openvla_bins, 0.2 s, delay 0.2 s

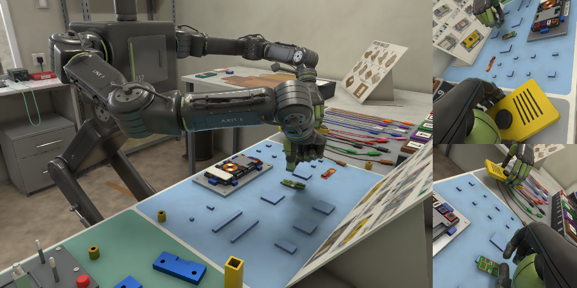R 185 58 709, 2 89 45, 56 -39 73, 0, tips 18 36 106, 19 58 108, 6 44 74, -10 40 66, -21 39 60. L 276 -62 987, -4 92 40, -2 -40 92, 67, tips 14 -8 125, 20 -90 125, 4 -91 125, -13 -91 122, -27 -85 109. Base. Camera 388, 1 -92 -40

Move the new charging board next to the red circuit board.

128 134 131 129 127 128 0 128 128 128 128 128 128 128 128 128 128 128 128 128 128 128 128 128 128 128 128 128 140 128 128 128 128 128 128 128 128 128 128 128 128 128 128 128 128 128 128
